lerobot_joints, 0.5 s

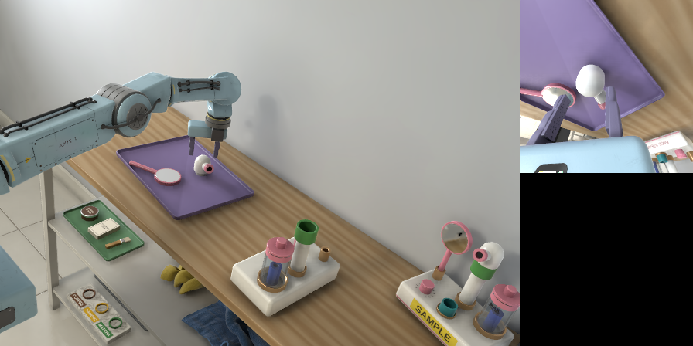R joints -7 78 -8 24 -20 93 107, 787 74 77, 0 0 -100, 76 -65 1, 56. Torso joints 541. Base. Camera -111 -779 818, 67 51 -53, 68 -72 17
{"j1.pos": -7.3, "j2.pos": 78.1, "j3.pos": -7.9, "j4.pos": 24.0, "j5.pos": -20.1, "j6.pos": 93.1, "j7.pos": 106.5, "grip.pos": 78, "t1.pos": 541.2, "forward.pos": 0.0, "left.pos": 0.0, "turn_left.pos": 0.0}

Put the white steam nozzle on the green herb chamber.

{"j1.pos": -7.2, "j2.pos": 79.7, "j3.pos": -6.7, "j4.pos": 28.2, "j5.pos": -17.7, "j6.pos": 85.8, "j7.pos": 108.7, "grip.pos": 51, "t1.pos": 541.2, "forward.pos": -0.1, "left.pos": 0.0, "turn_left.pos": 0.0}
